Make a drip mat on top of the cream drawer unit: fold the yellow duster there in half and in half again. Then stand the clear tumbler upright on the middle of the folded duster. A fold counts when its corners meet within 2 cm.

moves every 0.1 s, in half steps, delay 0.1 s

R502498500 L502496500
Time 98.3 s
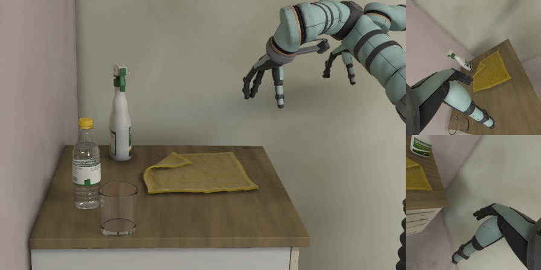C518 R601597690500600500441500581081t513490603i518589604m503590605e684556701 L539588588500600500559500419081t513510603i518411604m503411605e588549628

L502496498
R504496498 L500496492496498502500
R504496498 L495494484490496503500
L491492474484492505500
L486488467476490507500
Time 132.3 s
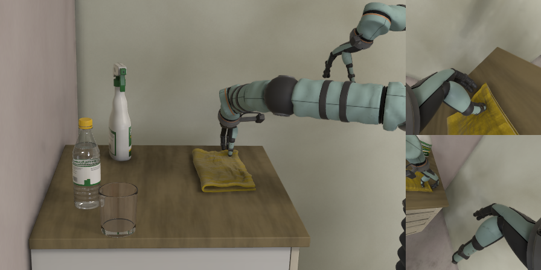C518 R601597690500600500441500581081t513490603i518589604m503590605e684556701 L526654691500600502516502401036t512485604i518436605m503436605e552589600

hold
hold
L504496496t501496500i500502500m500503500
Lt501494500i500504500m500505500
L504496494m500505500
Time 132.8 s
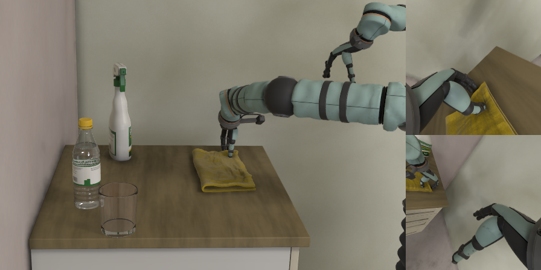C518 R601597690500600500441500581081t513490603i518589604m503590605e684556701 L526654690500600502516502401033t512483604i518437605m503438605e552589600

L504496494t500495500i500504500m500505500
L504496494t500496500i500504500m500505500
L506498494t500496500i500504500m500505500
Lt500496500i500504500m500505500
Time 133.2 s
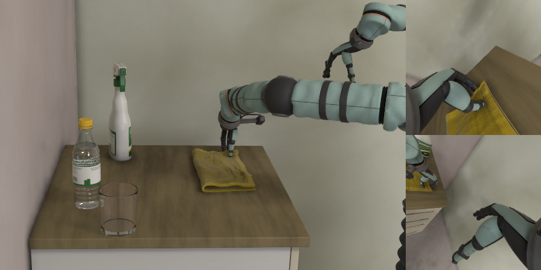C518 R601597690500600500441500581081t513490603i518589604m503590605e684556701 L526654689500600502516502401022t513478604i518442605m503444605e551588599

L504496496t500496500i500504500m500505500
L504496494t500496500i500504500m500505500
L504496494t500495500i500504500m500505500
L504498494t500495500i500504500m500505500
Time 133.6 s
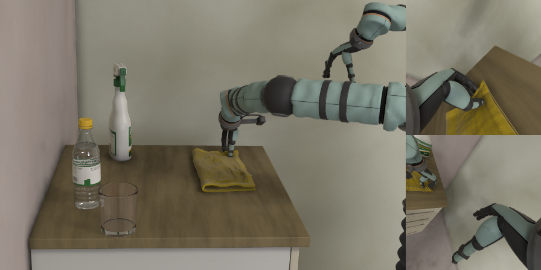C518 R601597690500600500441500581081t513490603i518589604m503590605e684556701 L526654688500600502516502401013t513474605i518447605m503450605e551588598

Lt500495500i500504500m500505500
L504496496t500495500i500504500m500506500
L504496498t500494499i500504500m500506499
Lt500493499i500505500m500507499
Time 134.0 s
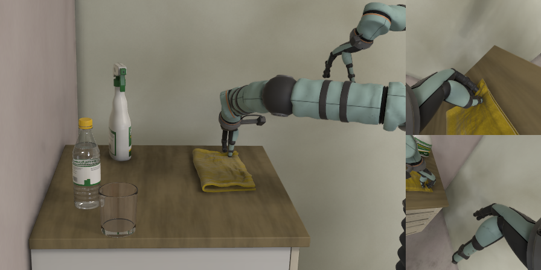C518 R601597690500600500441500581081t513490603i518589604m503590605e684556701 L526654688500600502516502401004t513470605i518451605m503455606e550588597

L504494498i500506500m501507499
L507476490t500497499i500507499m501504499
L513458483i500508498m501502498
L523460483t500494498m500503498
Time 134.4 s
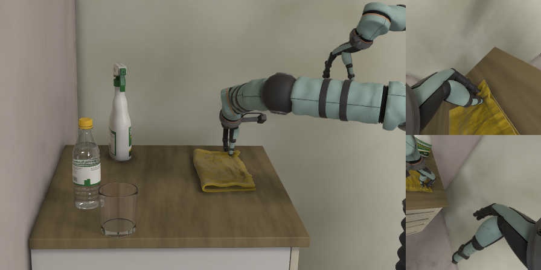C518 R601597690500600500441500581081t513490603i518589604m503590605e684556701 L527651686500600502516502401002t513471606i518455606m503458607e550586596

L529478488t501482494i499509496m500507496
L520508497t503471487i498516492m501511494
L508530506t504463481i497522488m502514492
L502526506
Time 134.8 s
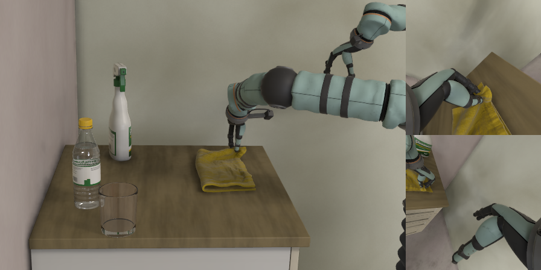C518 R601597690500600500441500581081t513490603i518589604m503590605e684556701 L531649685500600502516502401000t512470605i517456606m502459606e549582593

Lm503512493
hold
hold
hold
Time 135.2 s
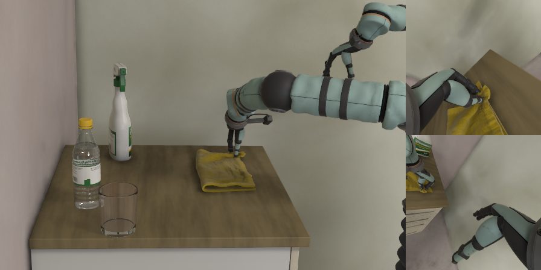C518 R601597690500600500441500581081t513490603i518589604m503590605e684556701 L530652685500600502516502401000t513469605i518456606m502459606e549584594

hold
L504494500t504469484i498519490m502510494
L504490500t502485493i499505496m501499497
L504480498t500504498i500488500m501486500
L502470498t500512499i500486499m501485500
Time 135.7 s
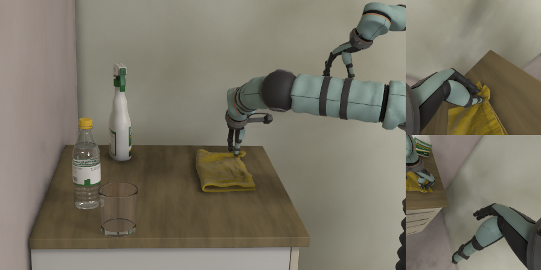C518 R601597690500600500441500581081t513490603i518589604m503590605e684556701 L530652685500600502516502401000t513469605i518455606m502458606e549584594

L496458500t500515500i500485500m501485500e502482504
L486450501t500511501i500492500
L468454502500504500500t500504501m500496500
L454466504500506500500i500501500
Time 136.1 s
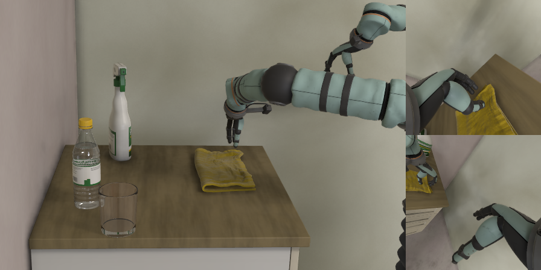C518 R601597690500600500441500581081t513490603i518589604m503590605e684556701 L529644685500600502516502401028t512481604i518440605m504441605e549580593

L456492504498504500500t500499500i500501500
L468512502498504502500
L484510499500502502500
hold
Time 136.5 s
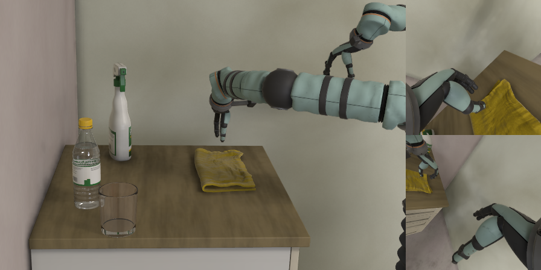C518 R601597690500600500441500581081t513490603i518589604m503590605e684556701 L519642687500600501512501401029t512481605i518440605m503440605e550585597

L504496498
hold
hold
hold
